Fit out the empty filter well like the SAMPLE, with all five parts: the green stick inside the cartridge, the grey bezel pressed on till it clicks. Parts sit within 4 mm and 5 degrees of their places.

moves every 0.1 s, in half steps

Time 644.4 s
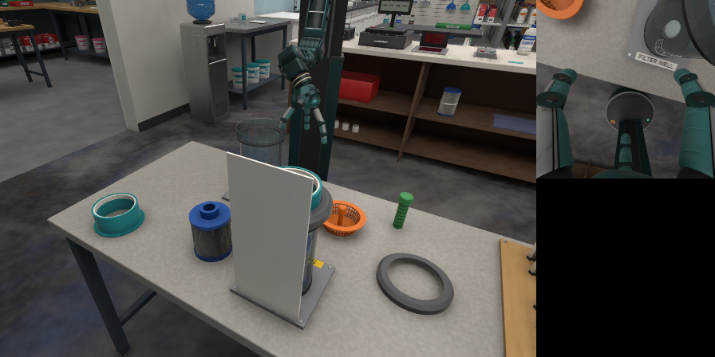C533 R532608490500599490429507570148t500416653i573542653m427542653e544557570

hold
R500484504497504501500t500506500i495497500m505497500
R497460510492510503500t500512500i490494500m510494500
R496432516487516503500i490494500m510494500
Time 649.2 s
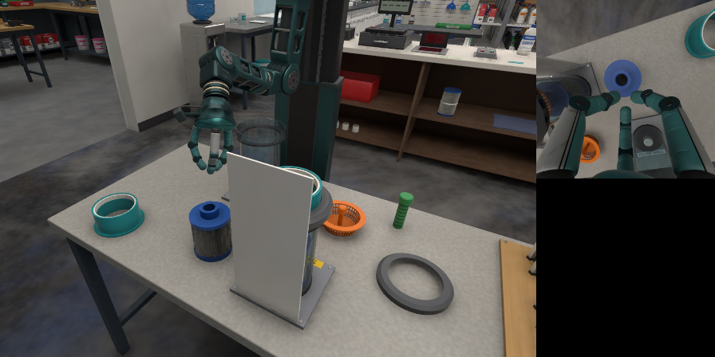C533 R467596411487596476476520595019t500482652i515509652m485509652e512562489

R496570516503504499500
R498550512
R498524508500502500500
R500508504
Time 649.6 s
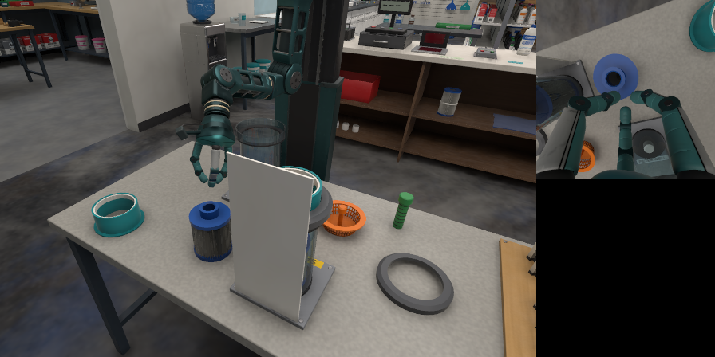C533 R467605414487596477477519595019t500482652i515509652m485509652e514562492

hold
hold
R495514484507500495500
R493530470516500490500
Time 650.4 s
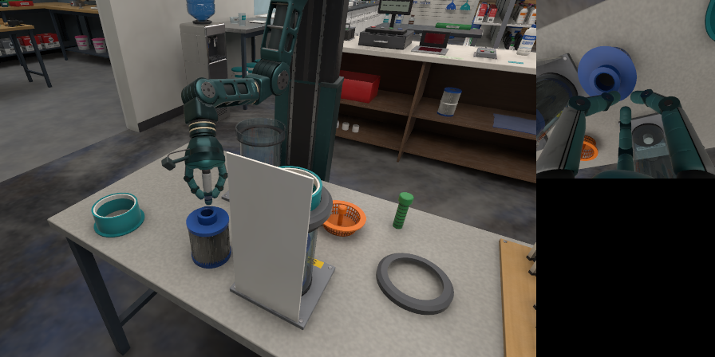C533 R465614408499600498479501598019t500482652i515509652m485509652e504559478

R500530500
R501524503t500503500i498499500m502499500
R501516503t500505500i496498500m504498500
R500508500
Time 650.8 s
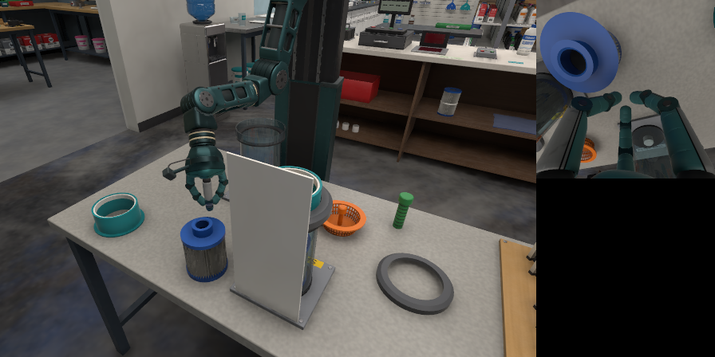C533 R465619408500600500479500598013t500485652i513508652m487507652e502558477

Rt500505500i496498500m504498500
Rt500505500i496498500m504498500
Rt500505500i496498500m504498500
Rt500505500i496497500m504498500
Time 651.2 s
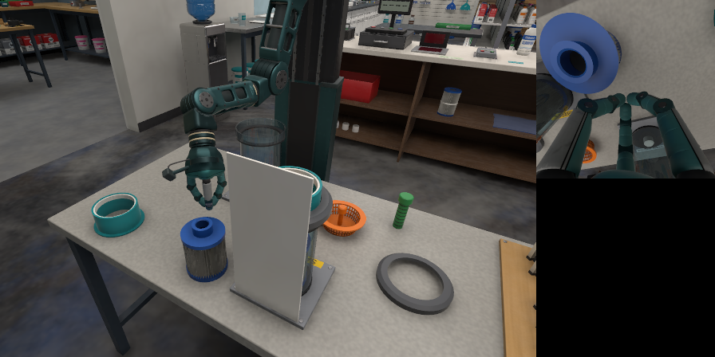C533 R465619408500600500479500598003t500491652i509505653m491505652e502558477

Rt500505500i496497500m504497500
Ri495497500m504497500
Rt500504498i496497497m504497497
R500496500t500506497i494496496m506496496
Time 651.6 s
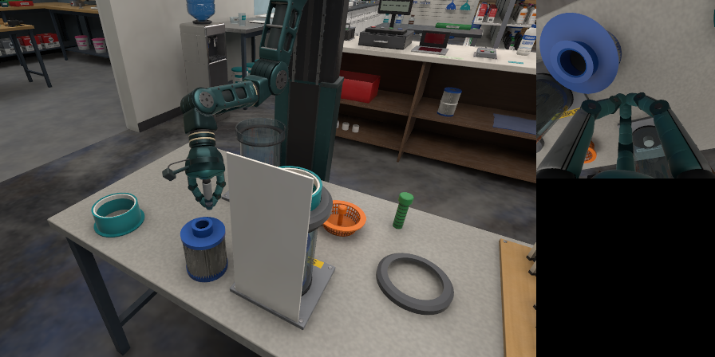C533 R465619408500600500479500598000t500493653i507504653m493504653e502558477

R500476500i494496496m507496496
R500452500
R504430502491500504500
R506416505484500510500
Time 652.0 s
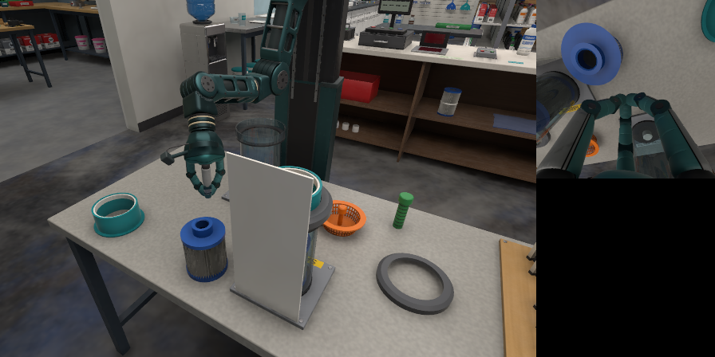C533 R465608408498600496479504598000t500493653i507504653m493504653e503558478

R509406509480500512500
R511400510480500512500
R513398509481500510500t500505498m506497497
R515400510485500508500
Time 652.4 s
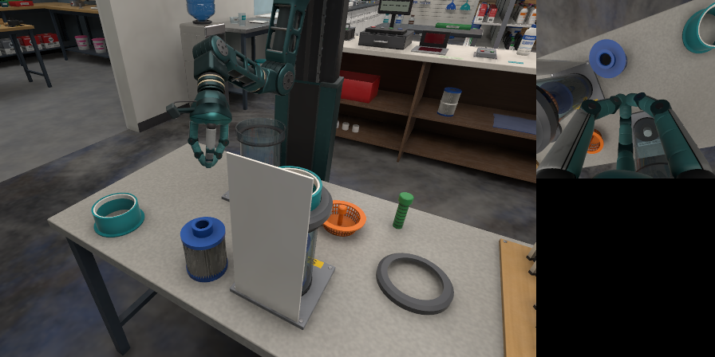C533 R467586410489598481478516596000t500493653i507504653m493504653e508560483

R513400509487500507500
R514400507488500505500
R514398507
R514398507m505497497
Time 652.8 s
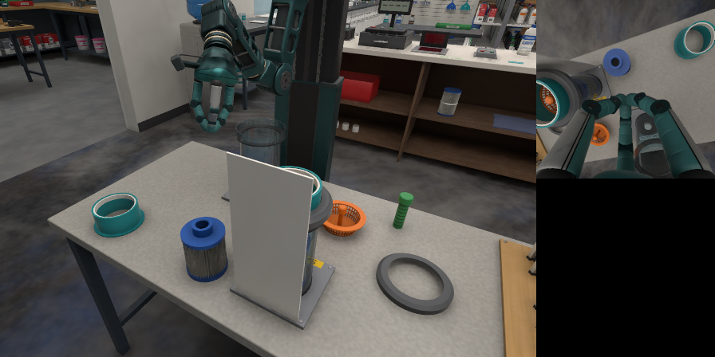C533 R470565411486596475477522595000t500493653i507504653m493504653e506560481

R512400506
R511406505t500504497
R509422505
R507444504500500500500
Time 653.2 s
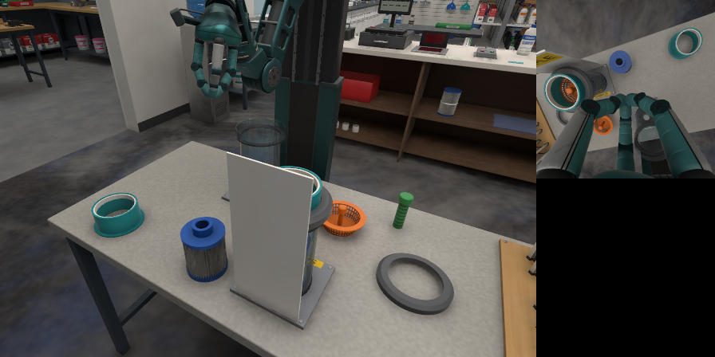C533 R472547413486596475477522595000t500493653i507504653m493504653e497554470

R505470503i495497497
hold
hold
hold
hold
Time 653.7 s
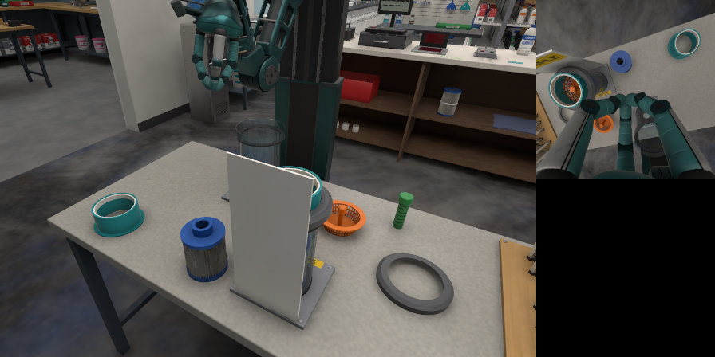C533 R473545413486596475477522595000t500493653i507504653m493504653e495553467

hold
R494530490t500503499i496498498m503498498
R490562481t500497499i502501499m498501499
R489588474500498500500t500490500i507504500m492505500
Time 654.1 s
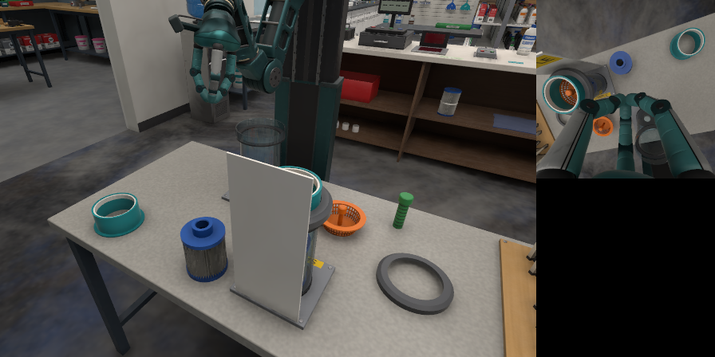C533 R471553410486596475477522595002t500491652i508505652m492505652e498555470

R486602470499496502500t500489500i509505500m491505500
R485610468
R483612467497498501500
R483610467497496501500
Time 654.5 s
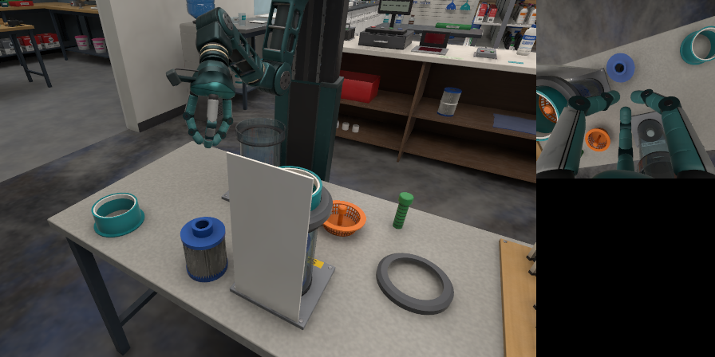C533 R468576403486596474475522594021t500481653i516509653m484509653e505559479

R483610467
R485610468500496500500t500501500
R485608468500496500500i499500500m501500500
R488588471500496500500
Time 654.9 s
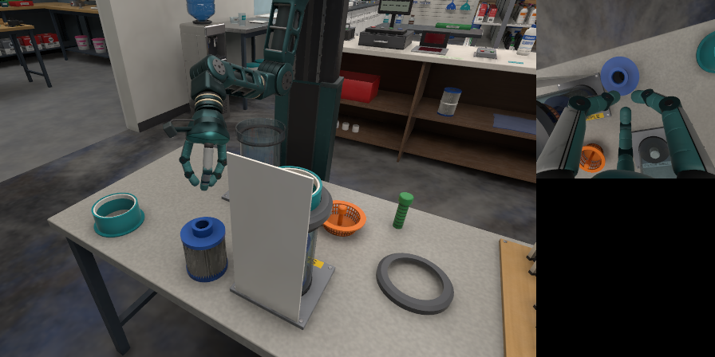C533 R465598397487596475472521594020t500482653i516509653m484509653e506559480

R490564479
R495532488
R499512497
hold
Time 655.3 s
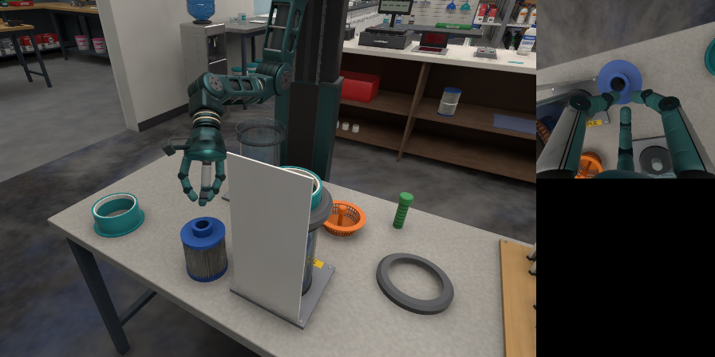C533 R464604394487596474472521594019t500482653i515509653m484509653e505559479

R502500501
hold
hold
R498510495509500496500
R494522490521498490500
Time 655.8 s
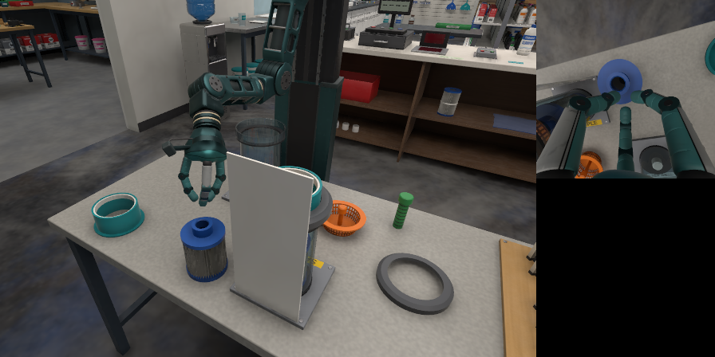C533 R464605394488597476472520594019t500482653i515509653m484509653e505559478

R492530485530500486500
R492536485531500484500
R493538487524500488500
R497538494518500491500
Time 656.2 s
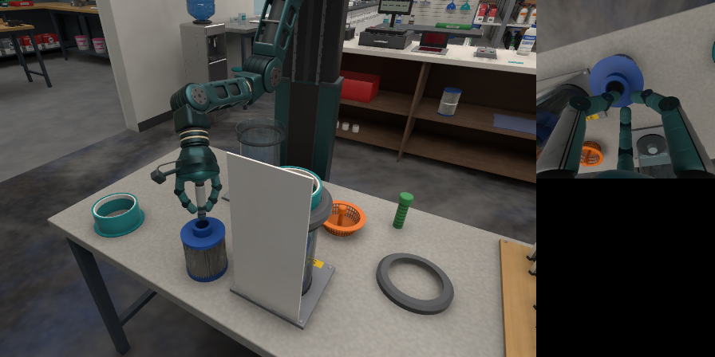C533 R463613392498600496473503596019t500482653i515509653m484509653e497552465

R499532497
R501526503t500503500i497498500m503498500
R499516502t500505500i495497500m505497500
Rt500505500
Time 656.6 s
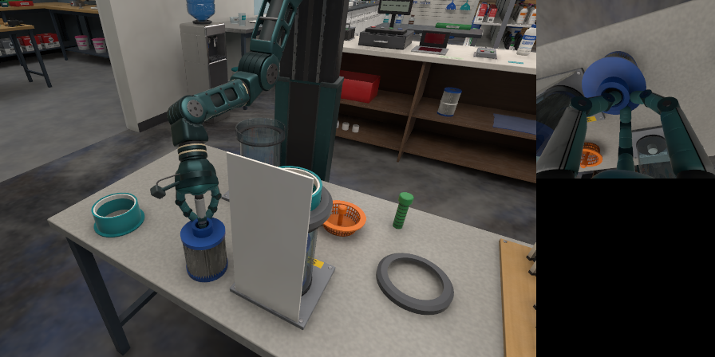C533 R463618392500600500473500596015t500484653i514508653m486508653e495551462

Rt500505500i495497500m505497500
R500502500t500501500i499499500m505497500
Rt500507497i491495495m509495495
Rt500517490i478487484m521488484
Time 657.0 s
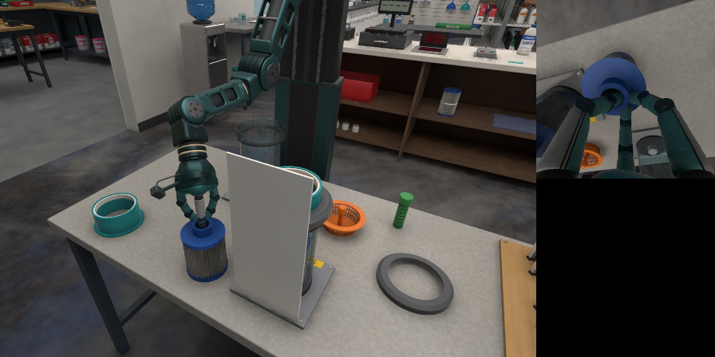C533 R463618392500600500473500596009t500486653i511507653m490506654e495551462

Rt500527482i467481472m531482472
Rt500529480i466481470m533481470
Ri468481471m531482472
R500494500t500526483i471483476m528484476
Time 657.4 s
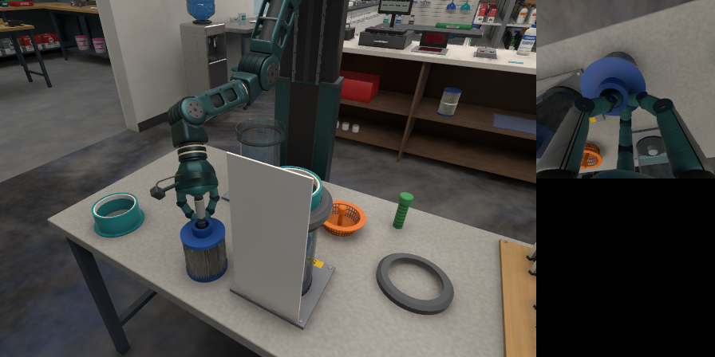C533 R462619392500600500473500596004t500487652i508504651m493504651e495551463

R502474501t500523487i478486483m522487483
R502448501t500522487i479487484m520488484
R504424505491502504500t500524485i478486483m522487483
R507408513482504509500t500523487i480487485m520487485
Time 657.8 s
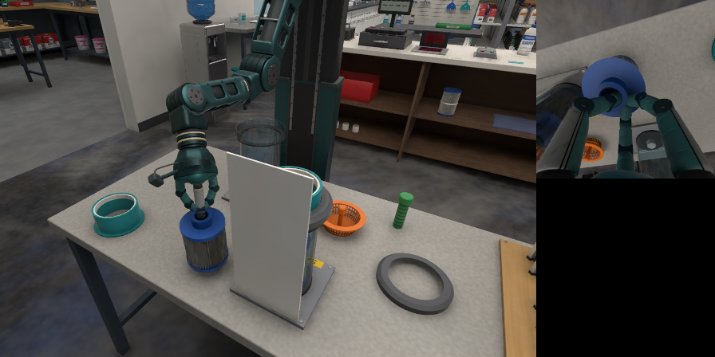C533 R463609392499600498473502596004t500486653i508504651m493504651e497552465

R512402524478504511500t500526484i477485481m523485481
R517398529478504511500t500528482i474483478m525484478
R519398532482502509500t500531479i472482474m528482474
R519400532485502508500i472481474m528482474
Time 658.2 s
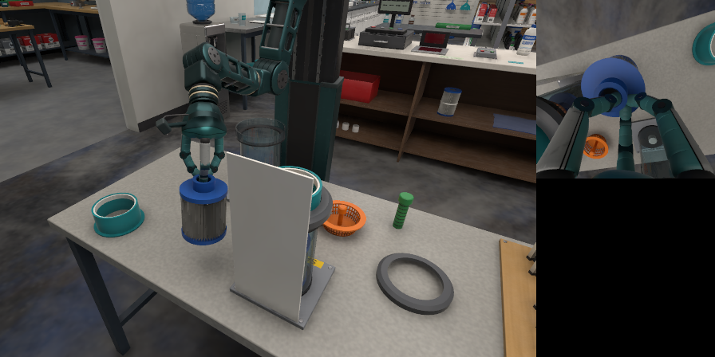C533 R466588397491598482475515596004t500486653i507504651m493504651e503557475

R519400532486502506500t500530480i473482475m527482475
R519400532488502505500i473482475m527482475
R521400533i473481475m527481475
R520400531497500501500i474481475m527481475
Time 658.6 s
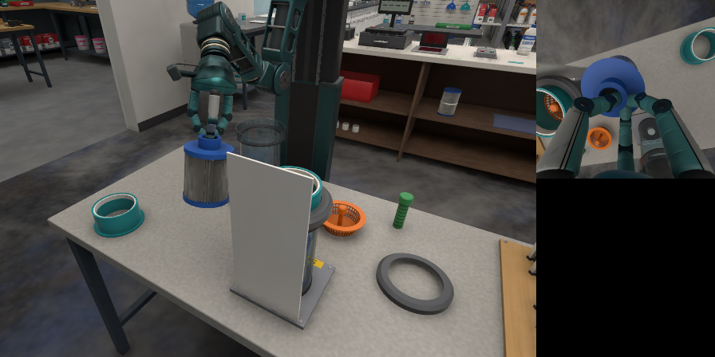C533 R470567404486596475475522594003t500486653i507504651m493504651e504558476

R520400531t500531479i474481475m527481475
R519404528i474481476m526481475
R516420522501500498500i474481476m526481475
R512442515i475481476m526480476
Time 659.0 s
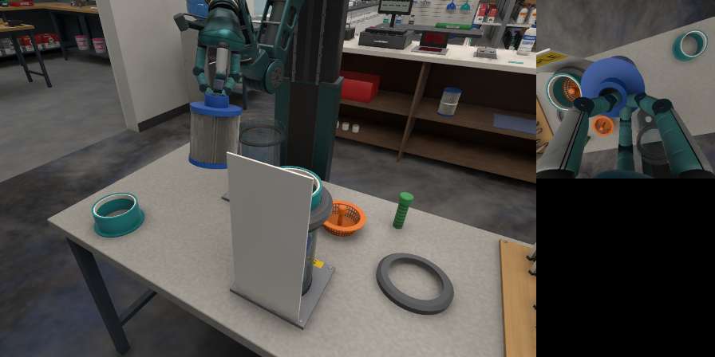C533 R474548410486595474475522594003t500486653i507504651m493504651e498554469

R506468510i475480476m526480476
Ri475480476m526480476
R500498500i475480477m525480476
Ri475480477m525480476
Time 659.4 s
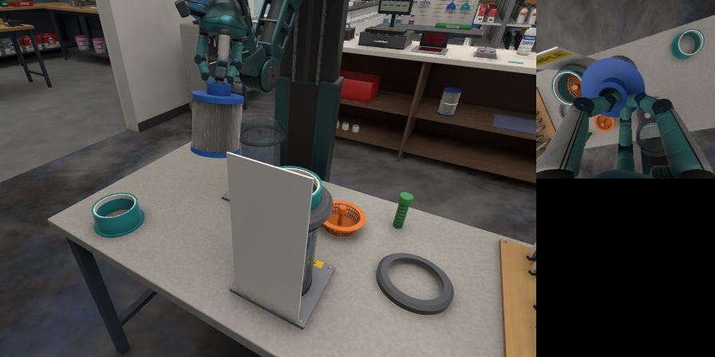C533 R475545411487596474475522594003t500486653i507504651m493504651e496553466

Ri476480477m525480476
Rt500531478i476480477m525480476
Ri476480477m525480476 B497500500
Ri476480477m524480476 B488500500
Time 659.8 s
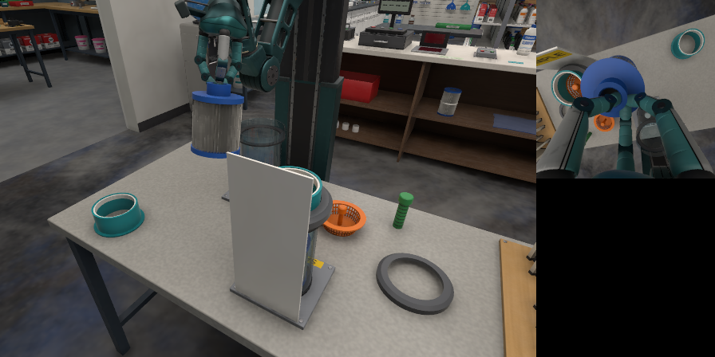C533 R475545412487596475475522594003t500486652i507504651m493504651e496552466

Ri476480477m524479476 B475500500
Ri477480478m524479477 B463500501
Ri477480478m524479477 B452500501
Ri477480478m524479477 B443500501
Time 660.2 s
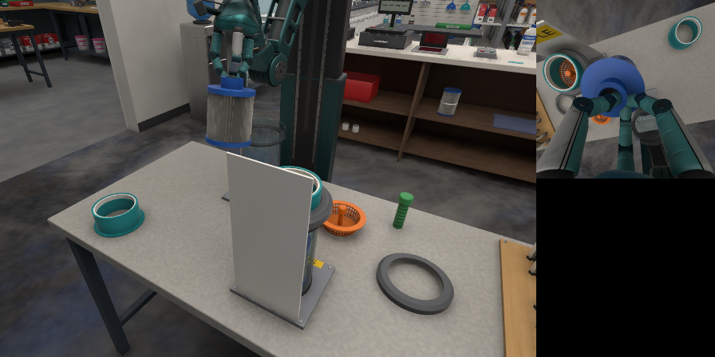C533 R482545427487596475475522594003t500486652i507504651m493504651e502552479

Rt500532478i477480478m524479477 B437500500
Ri477480478m523479477 B434500500
Ri477480478m523479477 B435500500
Ri478480479m523479478 B437500500
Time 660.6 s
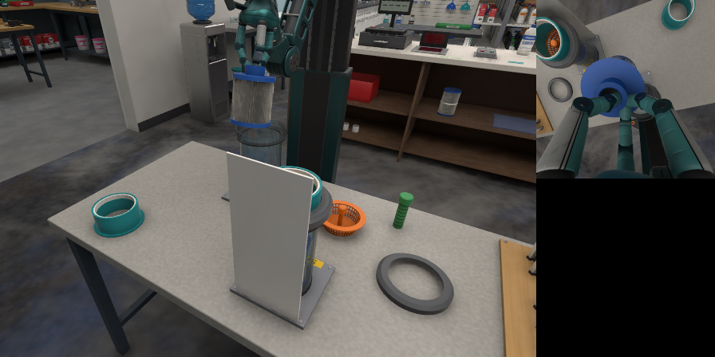C533 R493544452487596474475522594003t500486652i507504651m493504651e513552504

Ri478480479m523479478 B443500500
Ri478480479m523479478 B451500500
Ri478479479m523479478 B463500501
Ri478479479m522479478 B475500501
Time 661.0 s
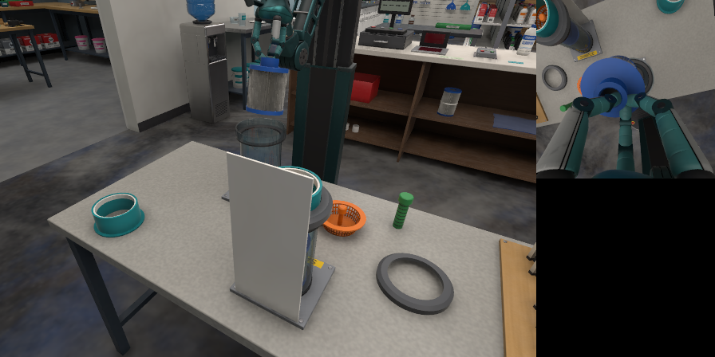C533 R502544470487596474475522594003t500486652i507504651m493504651e521552523

Ri479479479m522478478 B488500500
Ri479479479m522478478
Rt500532477i479479479m522478478
Ri479479480m522478479
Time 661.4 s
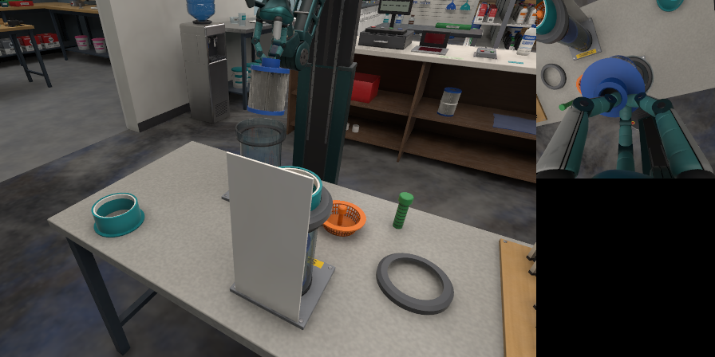C533 R502545470487596474475522594003t500486652i507504651m493504651e523552526

Ri480479480m521478479
Ri480479480m521478479
Ri480479480m521478479
Ri480479480m521478479
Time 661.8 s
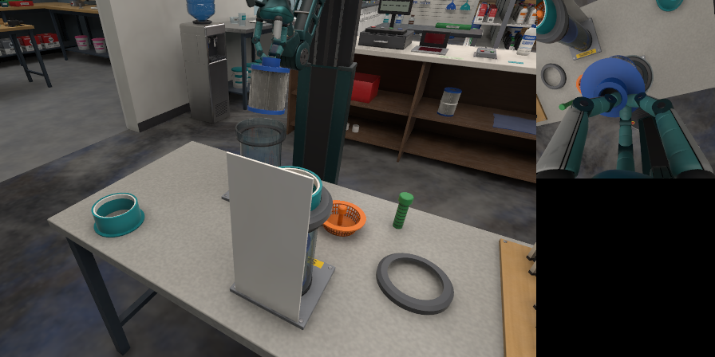C533 R502544471487596474475522594003t500486652i507504651m493504651e522552526

Ri480479480m521478479
Ri481479481m521478479
Ri481479481m520478479
R503506506t500533477i481479481m520478480
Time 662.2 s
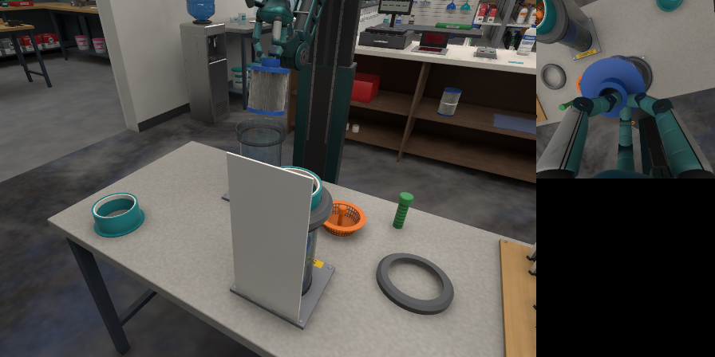C533 R502545471487596474475522594003t500486652i507504651m493504651e522552526

R507526517498500504500i481479481m520478480
R503548529i481479482m520477480
R488562537503500499500i482479482m520477480
R473570531509500496500i482479482m519477480
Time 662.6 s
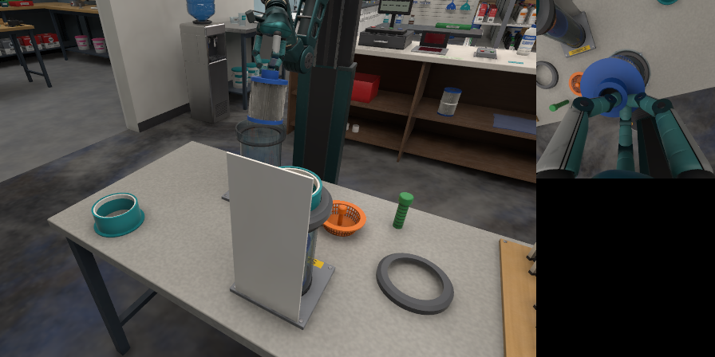C533 R501555477486596476475521595003t500486652i507504651m493504651e528557535

R470580507515500492500i482478482m519477480
R475588483519500490500t500533476i482478482m519477480
R482594470521500490500i482478482m519477480
R486596470518500491500i483478482m519477480
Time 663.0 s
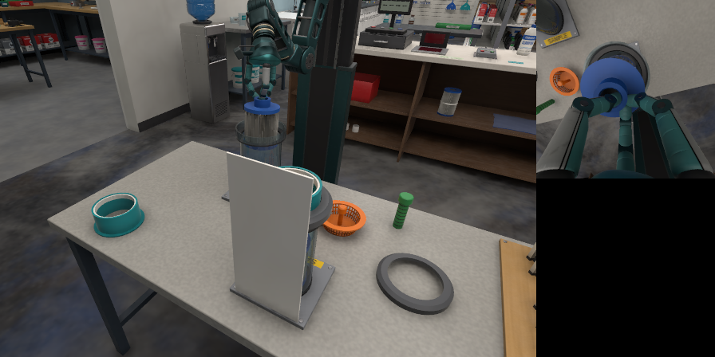C533 R496575474493599490476509597003t500486652i507504651m493504651e530558538

R493596483514500494500i483478482m519477480
R497598492508500497500i483478482m518477480
R500596496509502500500i483478483m518477481
R501588494511502501500i483478483m518477481
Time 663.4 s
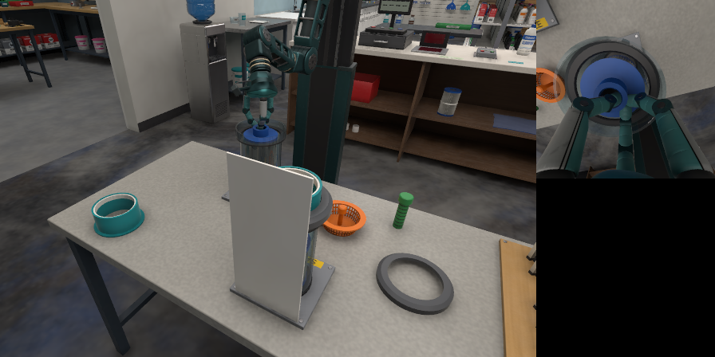C533 R495595472496600498477501597003t500486652i507504651m493504651e532559539

R502576492511500501500i484478483m518477481
R500558491509500500500i484478483m518476481
R501538494i484478483m518476481
R502522496i484478483m517476481
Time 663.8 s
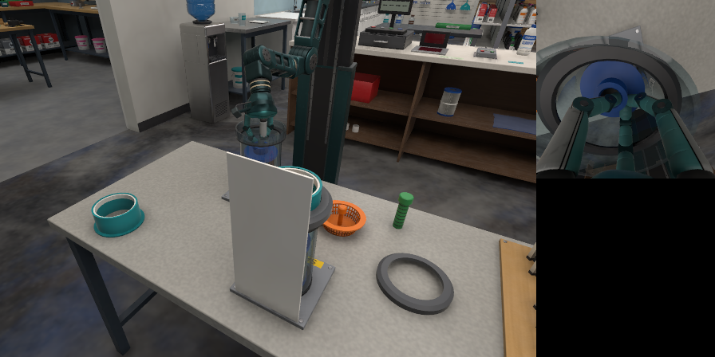C533 R495607471496600504477495597003t500486652i507504651m493504651e532559538

R501516498i484478483m517476481
R501518498i485478484m517476482
R503526499i485478484m517476482
R501530503i485477484m517476482
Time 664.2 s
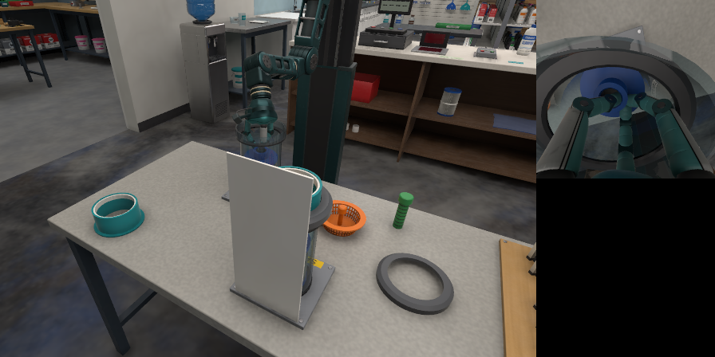C533 R495611470496600504477495597003t500486652i507504651m493504651e532559538

Ri485477484m517476482
R501504503i485477484m517476482
Rt500533476i485477484m517476482
Ri485477484m517476482
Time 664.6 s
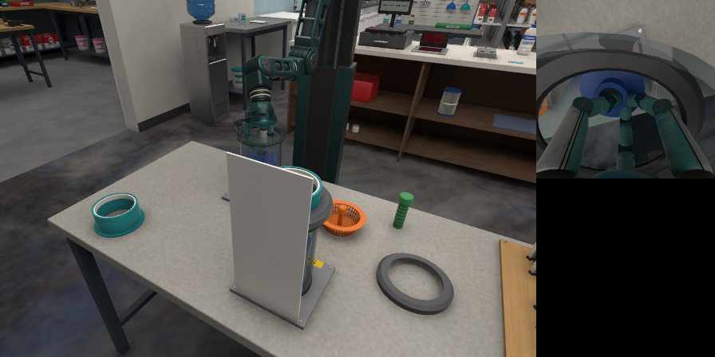C533 R495613470496600504477495597003t500486652i507504651m493504651e532559538

R502500501504500500500t500522487i488489491m513488490
R503500499514500498500t500504498i498497499m502497499
R504498497521500499500t500499500i501500500m499500500
R503498495522500500500t500499500i501501500m499501500
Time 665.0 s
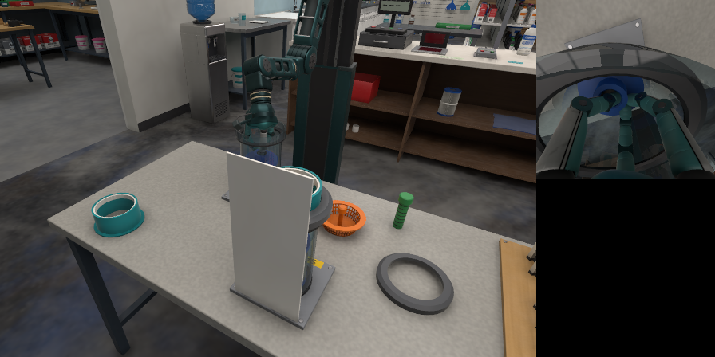C533 R496613470496599515477485596007t500484653i508505652m491505652e531558535

R501498494521500504500t500499499i502501499m499501499
R500496496520500506500t500498499i502501499m498501499
R501492498516500504500t500495500i508504500m493504500
R501486498512500502500t500494500i509505501m492505501
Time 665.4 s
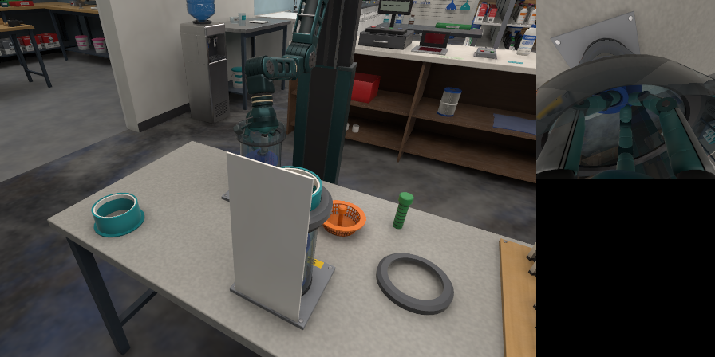C533 R496611470494596527478472593016t500480652i513507651m488507651e529555528

R500476500508500502500t500496500i510506501
R500456500502500501500t500500501i505503501
R502430496492498498500t500495501i509505501m492505501
R505408496482496495500t500488501i509505501m490506501
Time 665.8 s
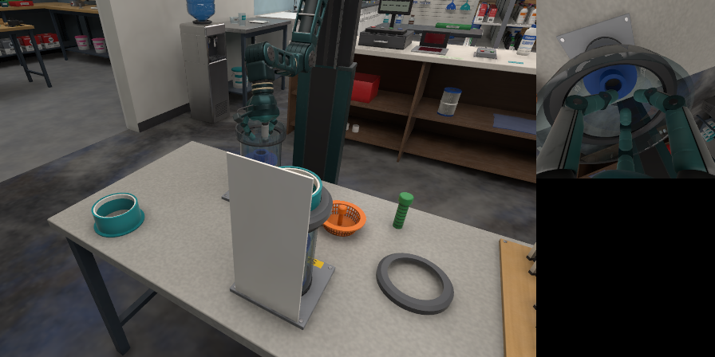C533 R496601469494597525477474594030t500477653i521512652m481511652e528555527

R519402494474490493500t500486499i510506500m488507500
R544414484472484493500t500491499i507504500
R571434476472482493500t500497500
R591456468472482493500m498501500
